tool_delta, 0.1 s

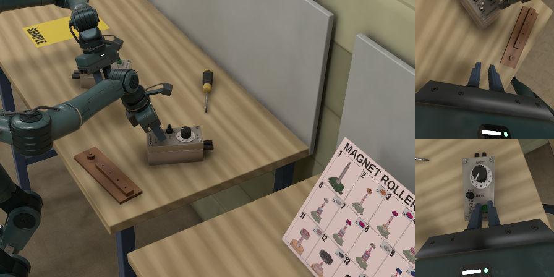R -105 1155 1449, 41 90 14, 33 0 -94, 14. L -253 1102 1565, 26 92 -28, -67 -3 -74, 18. Base. Camera 1247, 1 63 78, 100 -2 0

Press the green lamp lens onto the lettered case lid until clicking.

R497500506500500500486 L500500500 B500500500
